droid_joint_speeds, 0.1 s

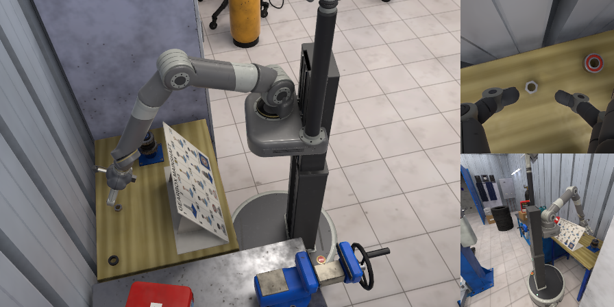R joints -21 55 -5 95 -43 13 151, 716 146 104, 40 -7 -91, -13 -99 2, 54, tips 0 -40 163, 30 123 159, 0 38 165, -30 125 157. Torso joints 922. Base. Camera 199 1192 1513, 2 -65 -76, -100 3 -6

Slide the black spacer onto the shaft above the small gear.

[-0.23, 0.32, 0.17, -0.60, 0.26, 0.68, 0.13, 0.64, 0.000, -0.012, 0.014, 0.000, 0.000, 0.000, 0.000, 0.000, 0.000, 0.000, 0.000, 0.000, 0.001, 0.000, 0.000, 0.00]
